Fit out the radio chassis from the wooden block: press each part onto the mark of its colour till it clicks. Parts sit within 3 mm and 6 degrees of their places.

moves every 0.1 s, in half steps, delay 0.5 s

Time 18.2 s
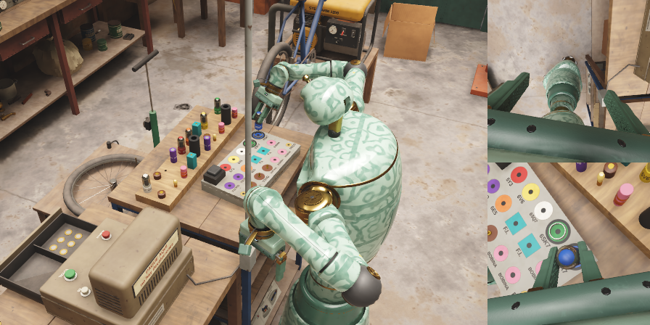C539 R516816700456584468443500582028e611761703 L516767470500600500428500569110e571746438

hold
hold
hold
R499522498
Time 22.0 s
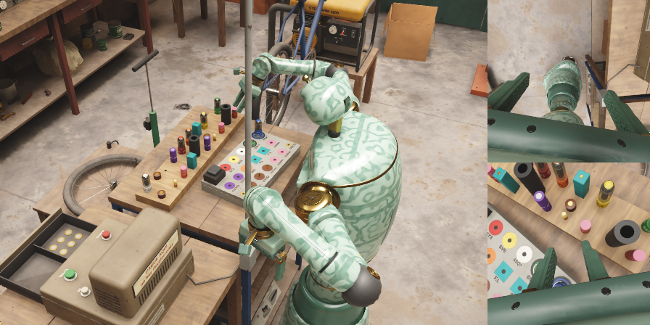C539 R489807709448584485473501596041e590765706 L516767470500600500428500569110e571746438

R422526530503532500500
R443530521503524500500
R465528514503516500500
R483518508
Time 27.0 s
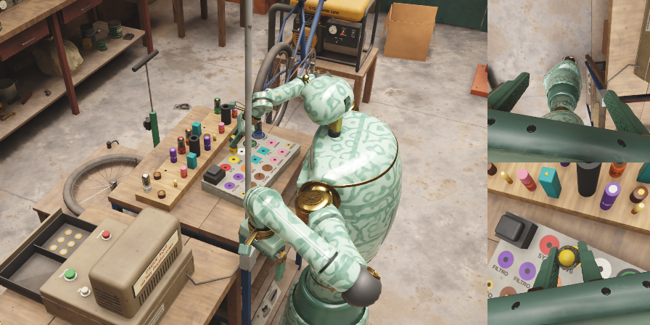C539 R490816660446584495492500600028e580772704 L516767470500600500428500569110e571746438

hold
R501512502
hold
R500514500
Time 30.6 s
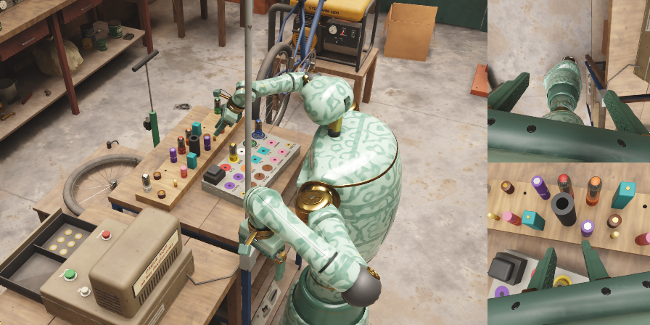C539 R471811675446584504509501600038e567771702 L516767470500600500428500569110e571746438

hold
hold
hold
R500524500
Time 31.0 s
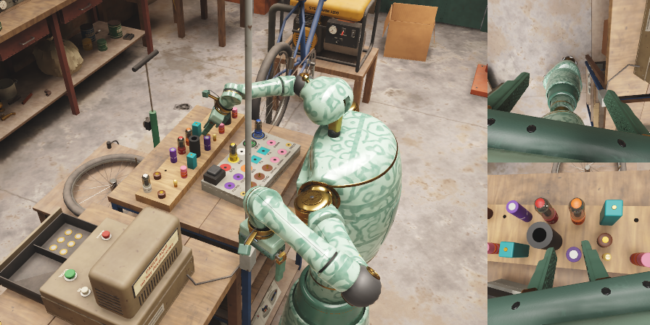C539 R462817682447584508516501599038e562773700 L516767470500600500428500569110e571746438

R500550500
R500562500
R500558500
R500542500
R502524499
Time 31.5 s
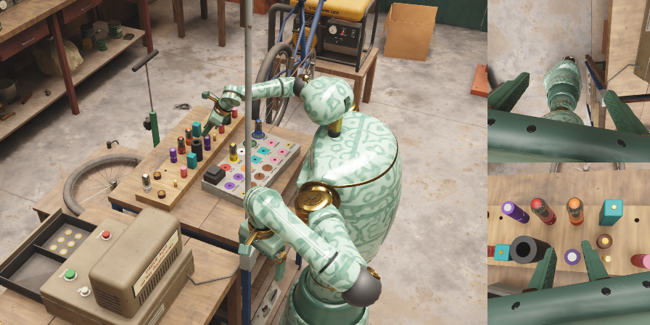C539 R462819682446584509517500599038e561774699 L516767470500600500428500569110e571746438

hold
hold
hold
R501498502500500500462
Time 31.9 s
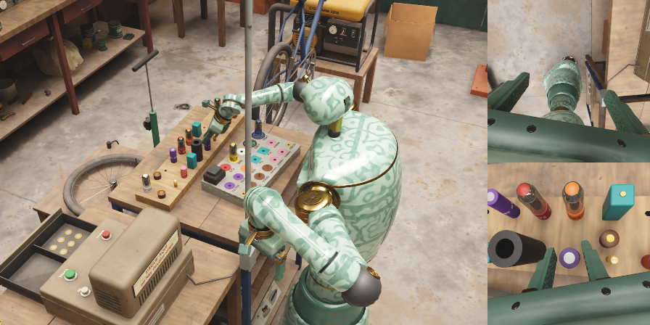C539 R462831682447584509517500599038e561780698 L516767470500600500428500569110e571746438

hold
hold
hold
R500488500
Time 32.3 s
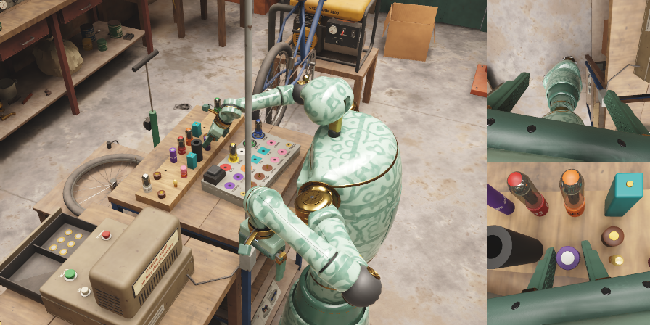C539 R462833682446584509517500599038e561780698 L516767470500600500428500569110e571746438

R500470500
R504448492500498500500
R513434480500494500500
R527436459500486500500
R542454437500476500500
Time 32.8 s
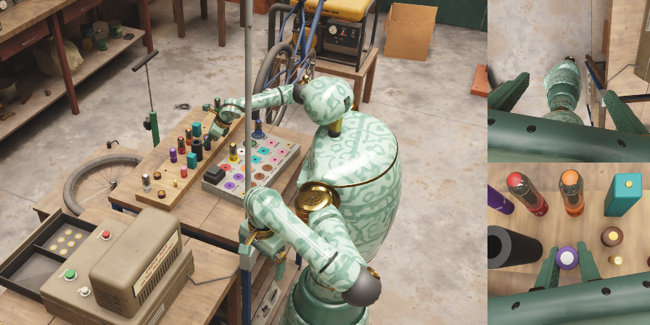C539 R462833682446584509517500599026e562780698 L516767470500600500428500569110e571746438

R552472420500470500500
R555482414499468498500
R556488412499466498500
R558492412499466498500
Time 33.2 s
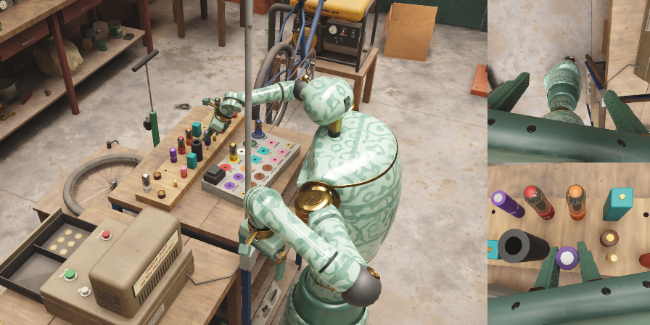C539 R464822680446584508514500599026e563775700 L516767470500600500428500569110e571746438

R558496412500466500500
R558498412500466500500e507494502
R557502413499466498500
R553508418499468498500
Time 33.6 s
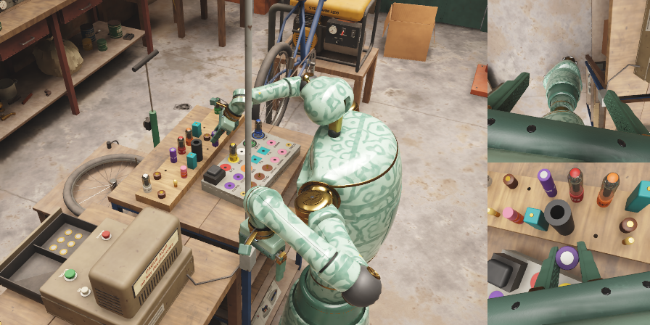C539 R473816666445584498496500600026e567773701 L516767470500600500428500569110e571746438

R546516432499474498500
R532520453500482500500
R518518474500490500500
R507510489
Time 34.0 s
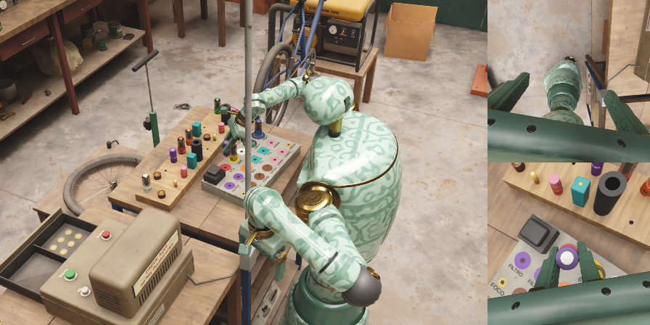C539 R485815648447584485473500596026e570773702 L516767470500600500428500569110e571746438

hold
hold
R500522500
R499544498
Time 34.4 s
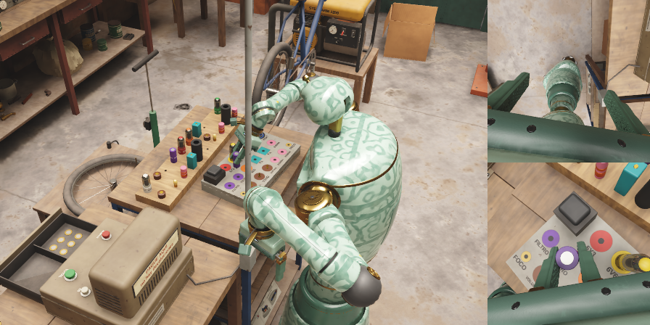C539 R495818633451584475455500589026e569775702 L516767470500600500428500569110e571746438

R500548497
R502538499
R501522502
hold
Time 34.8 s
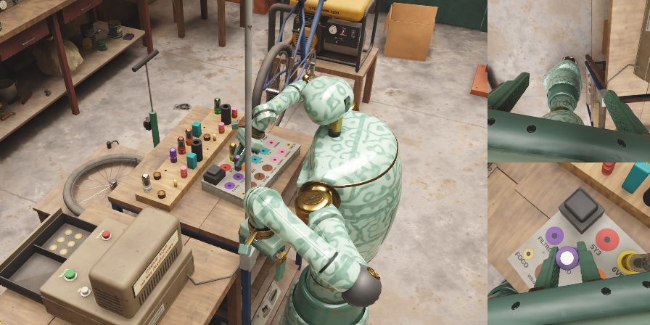C539 R495819632452584475454500589026e569776702 L516767470500600500428500569110e571746438

hold
hold
R500518500
R497526500
